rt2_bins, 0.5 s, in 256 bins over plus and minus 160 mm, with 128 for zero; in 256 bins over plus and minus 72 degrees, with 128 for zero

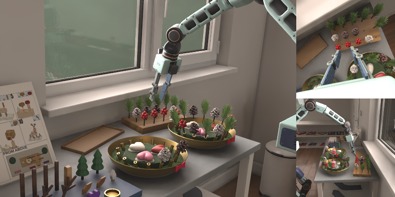R 682 21 164, 29 -4 -96, -18 -98 -1, 39. Base. Camera -306 1209 596, 63 -72 -28, -74 -67 6

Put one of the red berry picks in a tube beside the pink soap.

0 141 119 98 128 130 133 182 128 128 128
